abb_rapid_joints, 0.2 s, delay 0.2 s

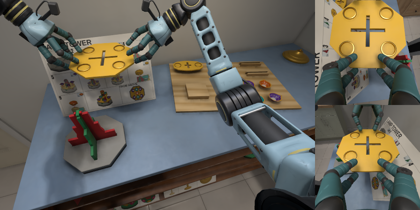R joints 63 14 -17 71 79 -98 42, 594 -68 1083, 9 81 -58, 99 -11 0, 43, tips 19 -30 131, 19 30 131, -19 30 131, -19 -30 131. L joints 91 12 -45 32 81 -108 17, 617 127 1078, -6 -50 -87, -99 11 0, 44, tips 19 30 131, 19 -30 131, -19 -30 131, -19 30 131. Torso joints 650. Base. Head -15 49. Camera 130 -20 1346, 63 -17 -76, -27 -96 0
T_ROB_R: MoveAbsJ [63.0,14.2,-17.1,70.8,78.7,-98.0,42.4], vmax, fine, tool0;
T_ROB_R: g_MoveTo 43.5;
T_ROB_R: Set_thumb [18.6,-29.7,131.3];
T_ROB_R: Set_index [18.6,30.0,131.3];
T_ROB_R: Set_middle [-18.6,30.2,131.1];
T_ROB_R: Set_ring [-18.6,-30.0,131.0];
T_ROB_L: MoveAbsJ [91.4,12.1,-44.5,32.5,81.0,-107.6,17.1], vmax, fine, tool0;
T_ROB_L: g_MoveTo 44.2;
T_ROB_L: Set_thumb [18.6,30.3,131.4];
T_ROB_L: Set_index [18.6,-30.1,131.2];
T_ROB_L: Set_middle [-18.6,-29.9,131.1];
T_ROB_L: Set_ring [-18.6,30.2,131.2];
Set_torso [650.0];
Set_base [0.0,0.0,0.0];
Set_head [-15.5,49.3];

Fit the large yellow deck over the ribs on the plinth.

T_ROB_R: MoveAbsJ [62.8,14.0,-17.1,70.9,78.8,-97.7,42.4], vmax, fine, tool0;
T_ROB_R: g_MoveTo 43.6;
T_ROB_R: Set_thumb [18.6,-29.9,131.4];
T_ROB_R: Set_index [18.6,30.0,131.4];
T_ROB_R: Set_middle [-18.6,29.4,131.3];
T_ROB_R: Set_ring [-18.6,-29.4,131.2];
T_ROB_L: MoveAbsJ [91.3,12.0,-44.4,32.7,81.2,-107.5,17.3], vmax, fine, tool0;
T_ROB_L: g_MoveTo 43.8;
T_ROB_L: Set_thumb [18.6,30.1,131.4];
T_ROB_L: Set_index [18.6,-29.8,131.2];
T_ROB_L: Set_middle [-18.6,-29.1,131.2];
T_ROB_L: Set_ring [-18.6,29.8,131.2];
Set_base [0.2,11.8,0.3];
